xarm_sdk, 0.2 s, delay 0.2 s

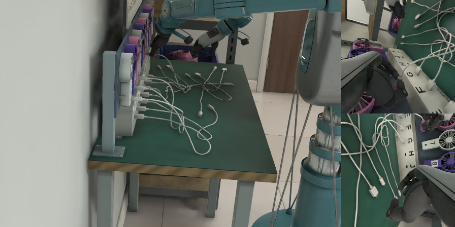R 491 -289 77, 30 -42 -86, 81 59 0, 15, tips 17 26 106, 18 68 107, 7 43 74. L 635 -35 135, 50 4 -87, -8 100 0, 1, tips 19 -36 107, 18 -57 108, 6 -46 62. Base. Camera 309 1539 605, 14 -91 -39, -98 -18 6
right.set_servo_cartesian([490.7, -289.1, 76.7, -179.9, 31.0, 125.9])
right.set_gripper_position(132)
right.move_thumb(17.5, 25.6, 105.9)
right.move_index(17.6, 67.8, 107.4)
right.move_middle(6.7, 43.2, 73.9)
left.set_servo_cartesian([635.2, -35.3, 134.8, 179.7, 29.9, -175.8])
left.set_gripper_position(6)
left.move_thumb(19.3, -35.8, 106.8)
left.move_index(18.4, -57.2, 108.0)
left.move_middle(6.2, -45.6, 62.5)
base.move(0.0, 0.0, 0.0)

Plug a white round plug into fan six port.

right.set_servo_cartesian([491.1, -289.0, 76.5, -179.8, 31.0, 125.9])
right.set_gripper_position(134)
right.move_thumb(17.4, 25.6, 106.0)
right.move_index(18.5, 67.2, 107.3)
right.move_middle(6.7, 43.5, 73.5)
left.set_servo_cartesian([640.3, -33.2, 135.0, 179.7, 30.0, -175.6])
left.set_gripper_position(0)
left.move_thumb(21.1, -57.7, 91.7)
left.move_index(23.4, -36.3, 93.0)
left.move_middle(6.2, -45.8, 62.1)
base.move(0.1, 0.0, 0.0)
